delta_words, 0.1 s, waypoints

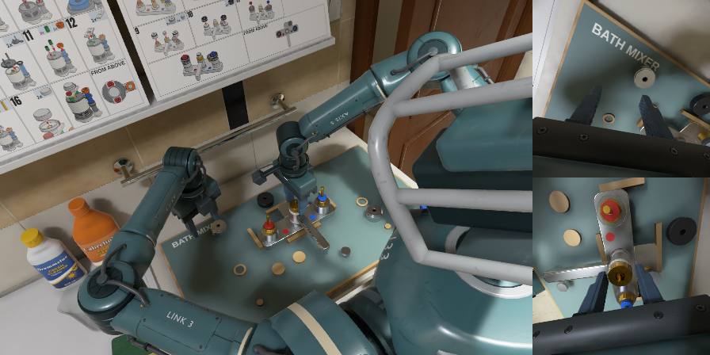R 7 722 601, 1 100 0, -56 0 83, 41. L -219 720 553, 1 100 0, 67 0 74, 56. Base. Camera 1661, -7 72 69, 100 9 0

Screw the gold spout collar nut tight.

R right 1 ccw 14 L right 0 B500500500
